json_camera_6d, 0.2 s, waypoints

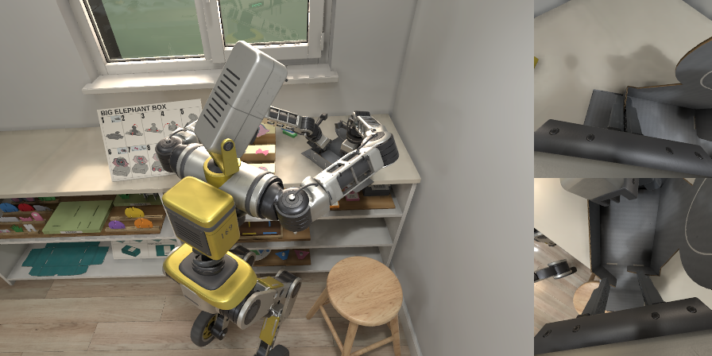R 321 -65 1326, -5 68 73, 62 -55 56, 48. L 259 -139 1462, 51 31 81, 58 57 -58, 2. Base. Camera 923, -5 -74 -67
{"right": {"position": [0.321, -0.065, 1.326], "rotation": [-0.782, -0.484, 0.392, 0.621, -0.553, 0.556], "gripper": 0.048}, "left": {"position": [0.259, -0.139, 1.462], "rotation": [0.640, -0.760, -0.114, 0.578, 0.573, -0.581], "gripper": 0.002}, "base": [0.000, 0.000, 0.000]}

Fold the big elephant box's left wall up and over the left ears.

{"right": {"position": [0.322, -0.061, 1.330], "rotation": [-0.784, -0.482, 0.390, 0.618, -0.552, 0.560], "gripper": 0.048}, "left": {"position": [0.246, -0.131, 1.460], "rotation": [0.601, -0.796, -0.069, 0.646, 0.536, -0.543], "gripper": 0.000}, "base": [0.000, 0.000, 0.000]}
